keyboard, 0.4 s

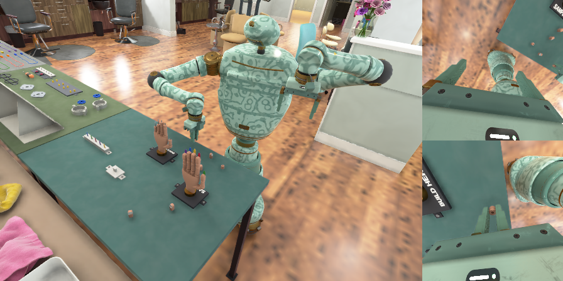R -35 701 989, 0 100 0, 60 0 80, 15. L 349 406 792, 1 100 0, -93 1 37, 110. Base. Camera 749, 4 58 81, 100 -7 0

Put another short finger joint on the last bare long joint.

R> a61 r89 s8 x3
